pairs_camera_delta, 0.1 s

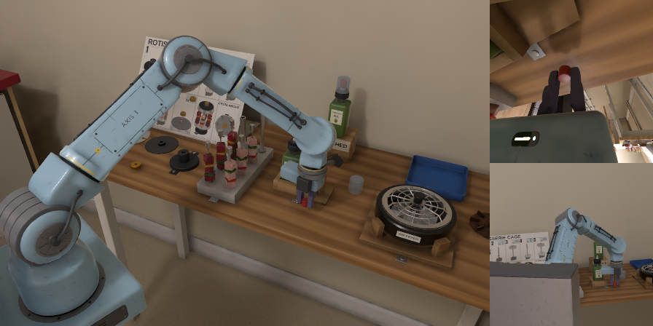R 160 97 1029, 1 82 57, 78 35 -52, 18. Base. Camera 701, -1 -83 -56

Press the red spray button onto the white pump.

position x=-2 y=-42 z=-17 rotation rx=-0.1 ry=+0.0 rz=+0.1 grip=-18 | base forward=+0 left=+0 turn_left=+0.0
